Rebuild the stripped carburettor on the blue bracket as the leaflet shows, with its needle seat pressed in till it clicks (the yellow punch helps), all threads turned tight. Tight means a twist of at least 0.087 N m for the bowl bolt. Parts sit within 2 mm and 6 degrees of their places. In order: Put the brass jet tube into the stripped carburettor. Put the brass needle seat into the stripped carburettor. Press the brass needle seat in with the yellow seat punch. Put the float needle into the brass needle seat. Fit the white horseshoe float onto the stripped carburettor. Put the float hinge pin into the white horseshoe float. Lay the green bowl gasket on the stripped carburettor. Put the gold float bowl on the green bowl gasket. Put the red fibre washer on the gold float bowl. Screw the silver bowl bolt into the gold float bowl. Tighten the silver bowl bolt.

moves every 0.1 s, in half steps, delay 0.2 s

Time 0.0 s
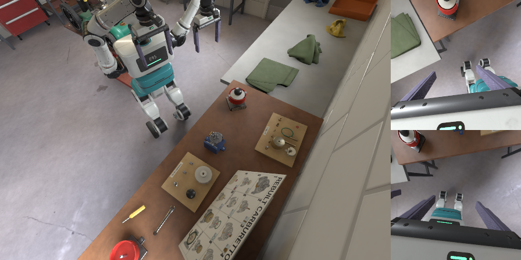C560 R448634431500600500420500440128e382603439 L507655482500600500420500440128e504612553

hold
R500496500 L500496500
R500488500e500488500 L500488500e500488500
R500476500e499474498 L500476500e501474502
R500466500e499462498 L500466500e501464502
R500456500e503460501 L500456500e499458498
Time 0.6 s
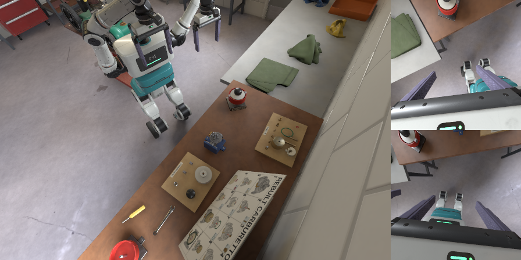C560 R448632431500600500420500440128e383602439 L507653482500600500420500440128e503611552

R500448500e506456515 L500448500e496456498
R500452500e505456513 L500452500e498458497
R500458500e501460502 L500460500e500460500
R500462500e499460498 L500462500e500460500
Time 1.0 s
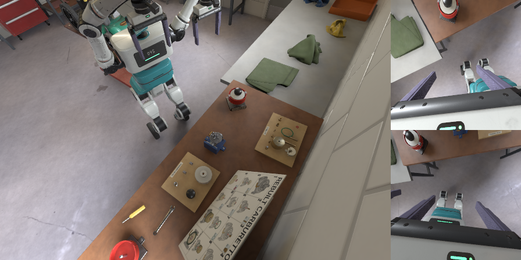C560 R448622431500600500420500440128e383593440 L507642482500600500420500440128e503602552

R500462500e498460501 L500460500e500460500
R500460500e500458504 L500458500e500460500
R500462500e500462496 L500462500e500460500
R500462500e500462496 L500464500e501460502
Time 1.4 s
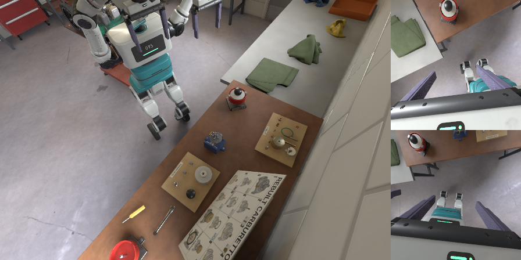C560 R448613431500600500420500440128e384584440 L507633482500600500420500440128e503593552

R500462500e499460498 L500462500e501460502
R500458500e499458503 L500458500e500460500
R500458500e500458504 L500458500e500460500
R500460500e499460498 L500462500e500460500
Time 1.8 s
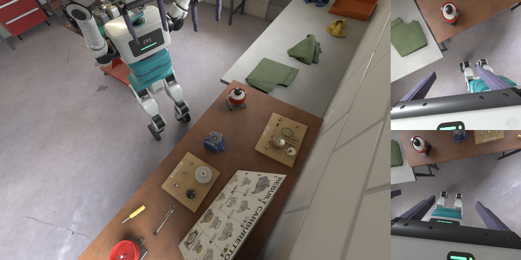C560 R448604431500600500420500440128e383575440 L507624482500600500420500440128e503584552

R500460500e499460498 L500462500e500460500
R500462500e500462496 L500462500e501460502
R500468500e496462489 L500468500e502462503
R500480500e491468489 L500478500e505470504
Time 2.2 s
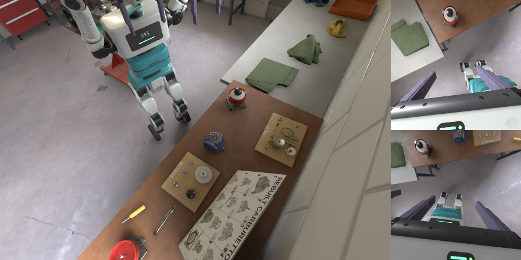C560 R448595431500600500420500440128e383566440 L507615482500600500420500440128e503575552

R500492500
hold
hold
R500498500
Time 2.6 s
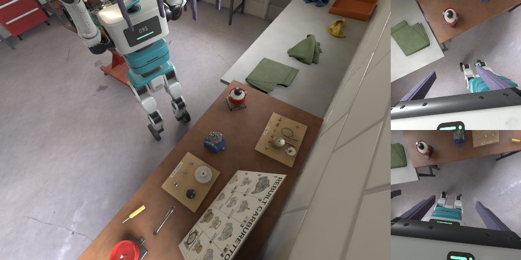C560 R448591431500600500420500440128e382559438 L507612482500600500420500440128e504569553

hold
hold
B505500500
B514500500
B525500500
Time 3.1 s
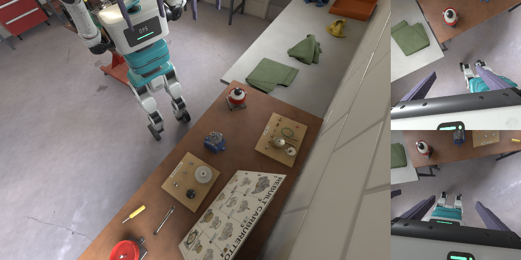C560 R448591431500600500420500440128e382560439 L507612482500600500420500440128e504569552

L504502495 B536500500
B545500500
B552500500
B557500500
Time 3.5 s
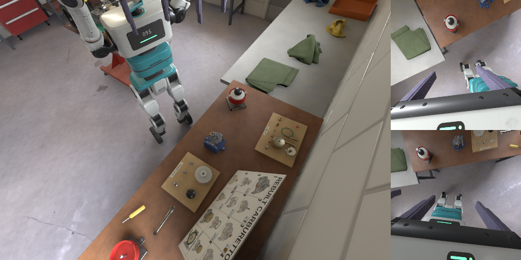C560 R455591421500600500420500440128e388559430 L515611472500600500420500440128e510569544

B561500500
B564500500
B565500500
B564500500
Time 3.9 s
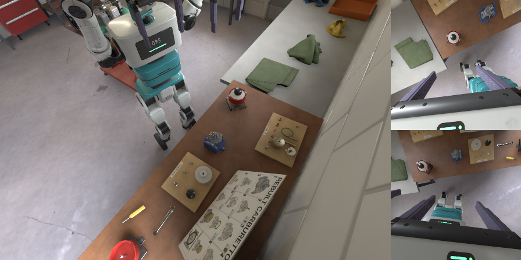C560 R471591400500600500420500440128e403559410 L530611451500600500420500440128e525569524

B560500500
B555500499
B549500499
B541500500
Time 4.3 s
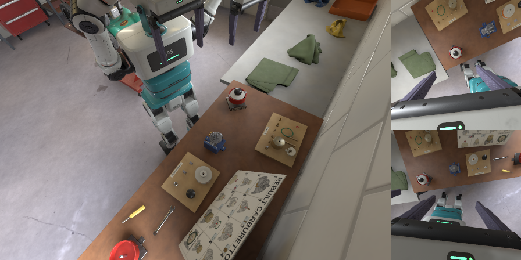C560 R488591377500600500420500440128e421560387 L547612428500600500420500440128e542569501

B532500500
B522500500
B511500500
B503500496
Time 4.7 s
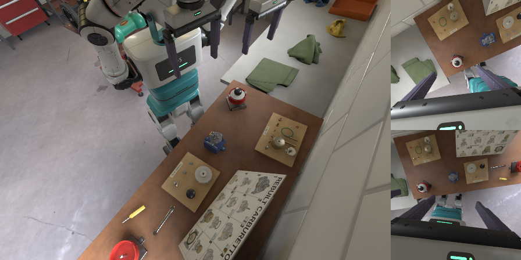C560 R498591363500600500420500440128e432560372 L558612414500600500420500440128e553569486

B499500483
B499500465
R498500497 L500500496 B500500450
B501500441
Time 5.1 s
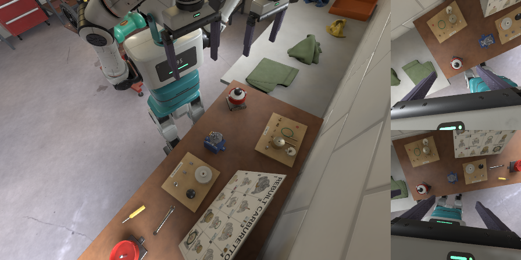C560 R496591361500600500418500443128e432560370 L557611410500600500418500443128e556569481

B501500440
L498500501 B500500446
B500500457
B500500473
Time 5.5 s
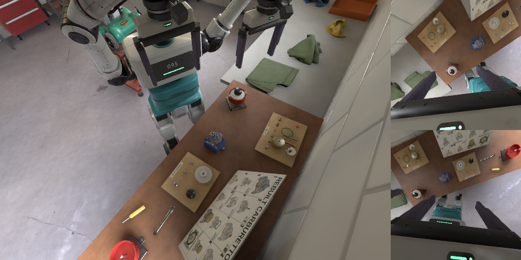C560 R481591354500600500409500459128e420560375 L550611391500600500409500459128e561569463

L503500501
R503500501 L504500502
hold
hold
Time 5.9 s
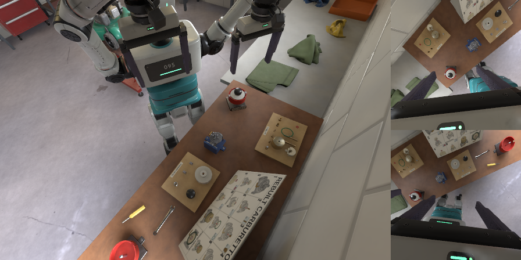C560 R474591352500600500406500465128e414559378 L546612384500600500406500465128e562569453

hold
hold
hold
R494496517500498500500
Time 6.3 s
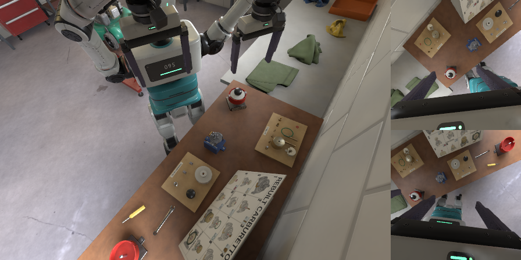C560 R475591352500600500406500465128e414560378 L546611385500600500406500465128e562569454

R485494538500494500500
R474492568500490500500
R465494589500488500500e443480537
R466500593500488500500e442486531
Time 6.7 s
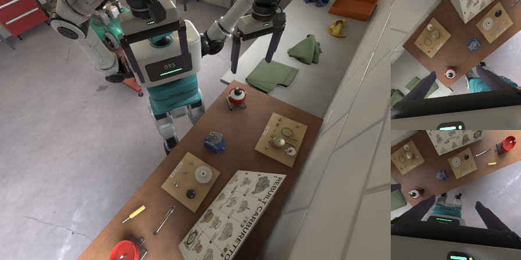C560 R473590358500600500408500462128e411558379 L546612385500600500406500465128e562569454

R470504584500488500500e451498503
R478504559502492499500e467504487
R487506533503496501500e482504489
R495504515
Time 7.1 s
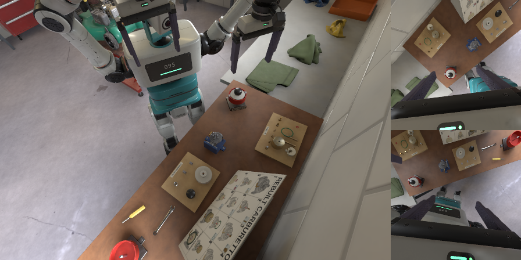C560 R465590377500600499411500454128e399556385 L546611385500600500406500465128e562569454

hold
hold
hold
hold
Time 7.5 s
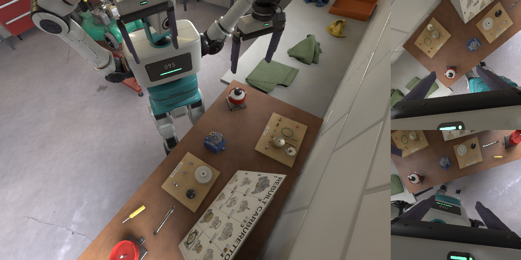C560 R464591380500600500412500453128e397556383 L546611385500600500406500465128e562569454

R500500500 L503500501
L508498502498496501500
L517496506497492499500
L527494510496490500500e502504520
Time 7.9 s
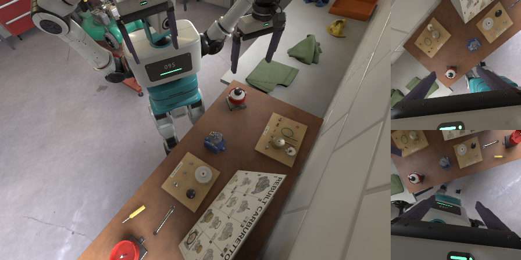C560 R464591380500600500412500453128e397556383 L546611385500600500407500464128e562569454

L535494512494488501500e501504527
L541494516493484499500e504508532
L549494521493482499500e507512537
L557496527492480502500e509514543
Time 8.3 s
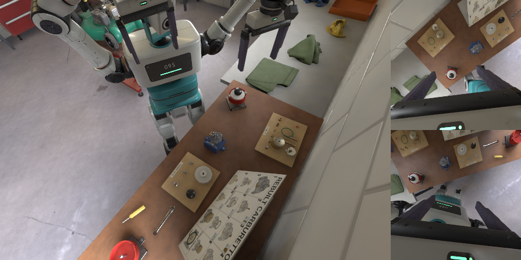C560 R464591380500600500412500453128e397556383 L553610387500600496410498456128e563570458

L563498531490476503500e509518548
L566500536490474503500e510524550
L569506541490474506500e511530551
L571512544490474506500e512536553
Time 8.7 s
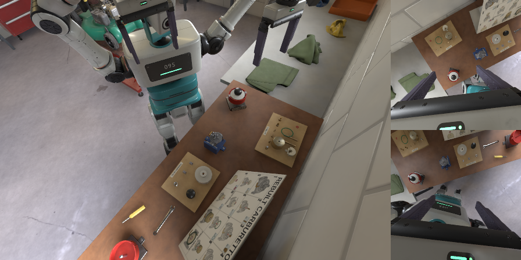C560 R464591380500600500412500453128e397556383 L566610393499599489419492442128e565573468

L572520546491474508500e513540550
L570528545490472510500e514546549
L567538545491474512500e517552546
L561548543492476514500e518556540
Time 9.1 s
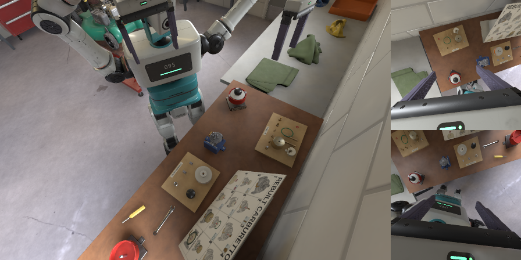C560 R464591380500600500412500453128e397556383 L582613403495598479433482428128e568582480

L556558537495478515500e519560533
L548566528496482516500e521564525
L540572518497484518500e522564515
L533578509498486517500e523566508
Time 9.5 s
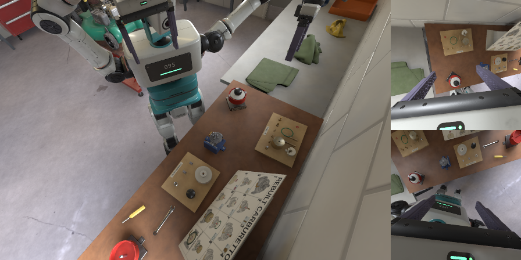C560 R464591380500600500412500453128e397556383 L595624412488595471450469419128e572595489

L524580498500490516500e524566498
L515580487502494515500e525562488
L507580475503498514500e527562478
L499576466504502511500e525556472
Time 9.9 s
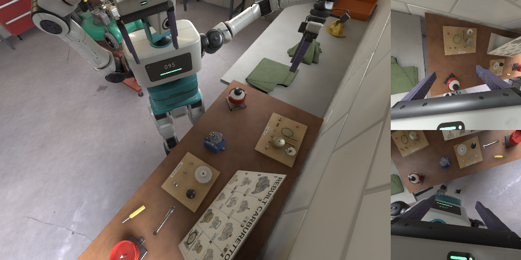C560 R464591380500600500412500453128e397556383 L602642413477592468463461416128e578610491

L493568460505504509500e524546466
L489562456506506506500e525540458
L486554451508508502500
L485546449509510500500
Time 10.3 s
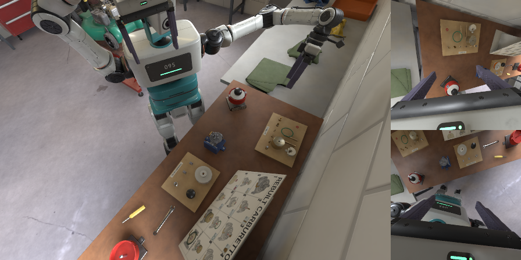C560 R464591380500600500412500453128e397556383 L601658405469591471464461415128e583622485

L485540449510510497500e517514449
Re496494498 L486530451508510493500e513502451
L488522454508510491500e511496450
Re499502498 L490516455510512485500e511490447
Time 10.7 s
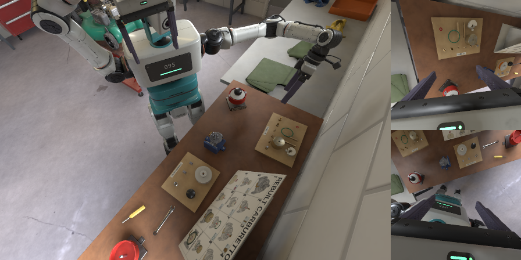C560 R464591380500600500412500453128e397556383 L598668394467592480458467416128e588628473

L493512460510510485500e506484453
L499506466508508486500e502482460
L503500473507508484500e502474462
L506496478506506483500e501476469
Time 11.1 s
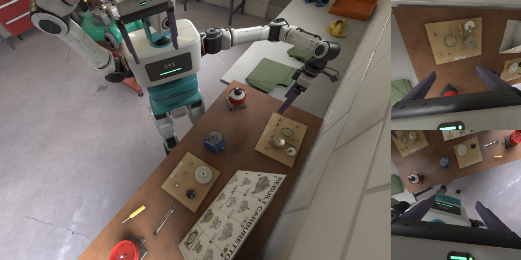C560 R464591380500600500412500453128e396556383 L596671384476596489449478417128e590626462

L507494480506504483500e500476475
L509492483507504484500e499476473
L511490487505502485500e498478476
L512490489505502488500e497480486
